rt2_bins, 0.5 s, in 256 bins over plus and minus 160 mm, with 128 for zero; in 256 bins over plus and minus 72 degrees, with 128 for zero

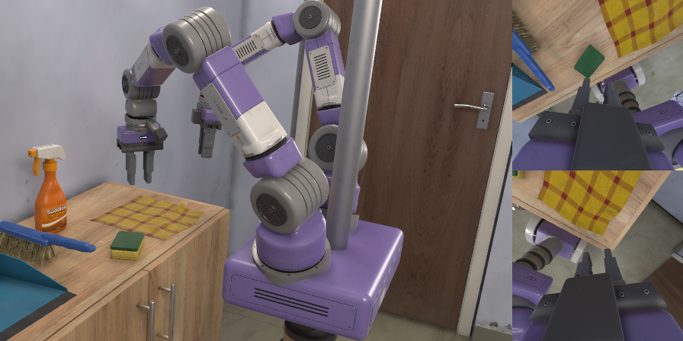R 417 -266 184, 3 6 -100, 64 -77 -3, 26. L 442 27 187, 3 -6 -100, -65 -76 3, 28. Camera -289 1208 668, 33 -89 -31, -92 -38 8

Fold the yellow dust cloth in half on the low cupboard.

0 129 138 60 131 123 189 184 117 70 58 125 123 67 185
